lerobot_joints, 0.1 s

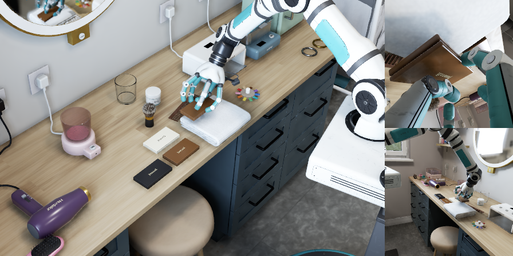R joints 22 56 85 44 55 -130, 652 -87 101, 13 56 -82, 18 80 57, 62, tips 0 11 129, 38 -14 148, 31 43 147, -31 43 147, -38 -14 148. Torso joints 741. Camera -88 1338 1349, 36 -67 -65, -87 -49 3
{"j1.pos": 22.3, "j2.pos": 55.8, "j3.pos": 84.6, "j4.pos": 43.9, "j5.pos": 55.0, "j6.pos": -130.2, "grip.pos": 39, "thumb_x.pos": 0.0, "thumb_y.pos": 10.8, "thumb_z.pos": 129.2, "index_x.pos": 38.0, "index_y.pos": -13.7, "index_z.pos": 148.1, "middle_x.pos": 31.2, "middle_y.pos": 43.0, "middle_z.pos": 146.8, "ring_x.pos": -31.2, "ring_y.pos": 43.0, "ring_z.pos": 146.8, "little_x.pos": -38.0, "little_y.pos": -14.5, "little_z.pos": 148.1, "t1.pos": 740.9}

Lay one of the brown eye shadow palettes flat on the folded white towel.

{"j1.pos": 25.2, "j2.pos": 59.1, "j3.pos": 80.6, "j4.pos": 41.2, "j5.pos": 57.9, "j6.pos": -132.5, "grip.pos": 39, "thumb_x.pos": 0.0, "thumb_y.pos": 11.0, "thumb_z.pos": 129.6, "index_x.pos": 20.2, "index_y.pos": -12.6, "index_z.pos": 142.8, "middle_x.pos": 31.3, "middle_y.pos": 43.2, "middle_z.pos": 146.8, "ring_x.pos": -31.3, "ring_y.pos": 43.2, "ring_z.pos": 146.8, "little_x.pos": -20.4, "little_y.pos": -13.2, "little_z.pos": 142.8, "t1.pos": 740.9}
